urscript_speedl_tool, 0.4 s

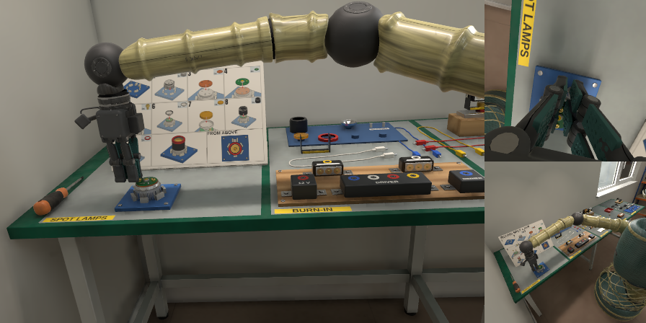R -272 302 772, 0 100 -1, 12 1 99, 7. Base. Camera 367, -3 35 93, 100 7 0

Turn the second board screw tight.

speedl(in_tool([-0.012, 0.032, 0.002, 0.01, -0.01, 1.69]), a=5)
rq_move(204)
set_base([0.000, 0.000, 0.000])
